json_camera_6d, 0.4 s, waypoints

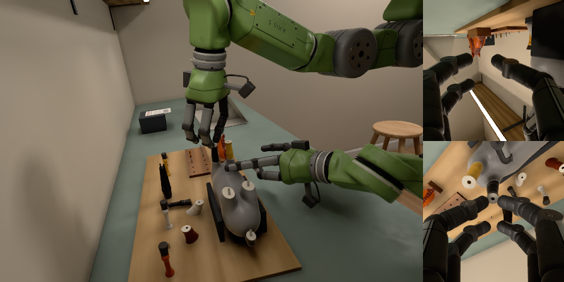R -12 -6 527, -5 87 50, -46 42 -78, 9, tips 18 -13 145, 18 13 144, -18 12 145, -18 -12 145. L 111 45 589, -60 -2 80, -77 26 -58, 21, tips 18 4 145, 18 -33 147, -18 -33 146, -18 107 125. Base. Camera 359, -12 -92 -38
{"right": {"position": [-0.012, -0.006, 0.527], "rotation": [0.886, 0.268, -0.378, -0.460, 0.421, -0.782], "gripper": 0.009, "thumb": [0.018, -0.013, 0.145], "index": [0.018, 0.013, 0.144], "middle": [-0.018, 0.012, 0.145], "ring": [-0.018, -0.012, 0.145]}, "left": {"position": [0.111, 0.045, 0.589], "rotation": [0.197, 0.965, 0.171, -0.772, 0.260, -0.580], "gripper": 0.021, "thumb": [0.018, 0.004, 0.145], "index": [0.018, -0.033, 0.147], "middle": [-0.018, -0.033, 0.146], "ring": [-0.018, 0.107, 0.125]}, "base": [0.000, 0.000, 0.000]}

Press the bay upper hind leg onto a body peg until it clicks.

{"right": {"position": [-0.016, -0.022, 0.519], "rotation": [0.887, 0.272, -0.373, -0.458, 0.424, -0.781], "gripper": 0.034, "thumb": [0.018, -0.024, 0.146], "index": [0.018, 0.024, 0.146], "middle": [-0.018, 0.024, 0.147], "ring": [-0.018, -0.025, 0.147]}, "left": {"position": [0.114, 0.057, 0.593], "rotation": [0.257, 0.943, 0.212, -0.761, 0.333, -0.557], "gripper": 0.022, "thumb": [0.018, 0.005, 0.145], "index": [0.018, -0.033, 0.147], "middle": [-0.018, -0.033, 0.147], "ring": [-0.018, 0.106, 0.125]}, "base": [0.000, 0.000, 0.000]}
